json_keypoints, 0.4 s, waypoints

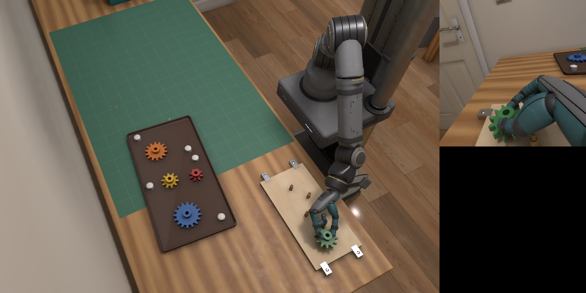R 380 468 56, 20 79 -57, 97 -25 0, 10, tips 13 23 104, 13 54 105, 6 37 53. Base. Camera 784 670 1010, -24 -50 -83, -89 45 -1
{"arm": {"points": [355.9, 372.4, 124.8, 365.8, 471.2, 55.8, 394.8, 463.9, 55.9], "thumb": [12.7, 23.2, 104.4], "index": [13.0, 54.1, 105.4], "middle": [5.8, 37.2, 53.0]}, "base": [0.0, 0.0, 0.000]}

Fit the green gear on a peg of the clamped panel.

{"arm": {"points": [356.3, 372.3, 111.9, 370.9, 469.9, 42.9, 390.3, 465.0, 42.9], "thumb": [13.8, 34.7, 101.5], "index": [14.6, 43.8, 102.2], "middle": [5.7, 37.3, 52.9]}}
